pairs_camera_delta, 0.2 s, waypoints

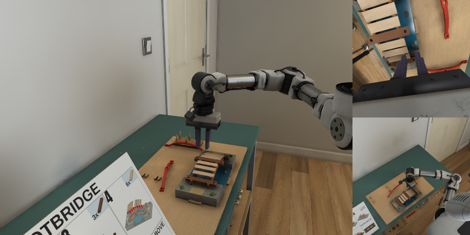R 95 96 957, 2 94 34, -92 -12 38, 22. Base. Camera 529, -3 -94 -35

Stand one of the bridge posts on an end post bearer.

position x=-4 y=-15 z=+55 rotation rx=+0.4 ry=-0.4 rz=-0.6 | base forward=+0 left=+0 turn_left=+0.0
